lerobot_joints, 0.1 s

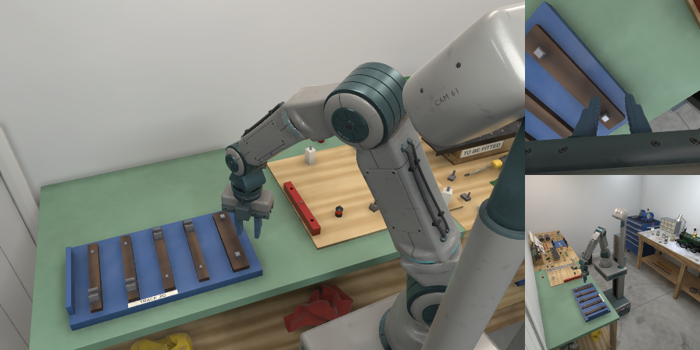R joints -52 22 -26 117 14 43 57, 433 221 85, 0 1 -100, -63 -78 -1, 33. Torso joints 508. Camera -251 472 846, 72 -30 -63, -40 -92 -1
{"j1.pos": -52.0, "j2.pos": 22.3, "j3.pos": -25.6, "j4.pos": 117.0, "j5.pos": 14.3, "j6.pos": 43.4, "j7.pos": 56.5, "grip.pos": 30, "t1.pos": 508.1}

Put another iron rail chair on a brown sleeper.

{"j1.pos": -48.1, "j2.pos": 19.7, "j3.pos": -28.1, "j4.pos": 121.4, "j5.pos": 13.9, "j6.pos": 41.8, "j7.pos": 55.1, "grip.pos": 30, "t1.pos": 508.1}
